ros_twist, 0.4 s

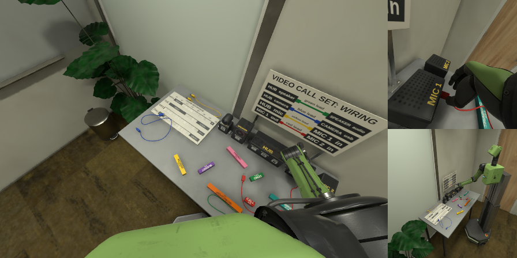R 247 -555 60, 0 -20 -98, -80 -58 12, 27, tips 14 27 124, 24 70 125, 6 67 125, -10 40 64. Base. Head -9 57. Camera 120 -11 845, 53 -8 -84, -15 -99 0

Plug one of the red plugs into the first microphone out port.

twist: {linear: {x: -0.068, y: 0.077, z: 0.062}, angular: {x: -0.08, y: 0.03, z: 0.01}}
gripper: {position: 0.026}
thumb: {thumb_x: 0.000, thumb_y: 0.000, thumb_z: 0.000}
index: {index_x: 0.000, index_y: -0.002, index_z: 0.000}
middle: {middle_x: 0.000, middle_y: 0.000, middle_z: 0.000}
ring: {ring_x: 0.000, ring_y: 0.000, ring_z: 0.000}
cmd_vel: {linear: {x: 0.000, y: 0.000}, angular: {z: 0.000}}
head: {pan: 0.00, tilt: 0.00}
